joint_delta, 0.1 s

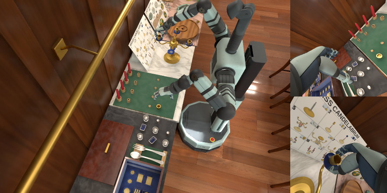R joints 146 -3 -19 107 -5 -4 14, 550 -324 222, -1 -1 -100, 92 -38 -1, 42, tips 12 12 104, 20 67 106, 5 67 105, -9 34 55. L joints 170 70 47 115 83 -11 -50, 424 370 354, 0 0 -100, -100 -1 0, 81, tips 13 10 103, 18 -89 104, 3 -89 105, -11 -90 102. Torso joints 717. Base. Camera 388 1034 1344, 12 -55 -83, -98 -19 -2

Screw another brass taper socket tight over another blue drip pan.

R497592454466333481210499t500500500i500500500m500500500r500500499 L500500500499500500499500 B500500500
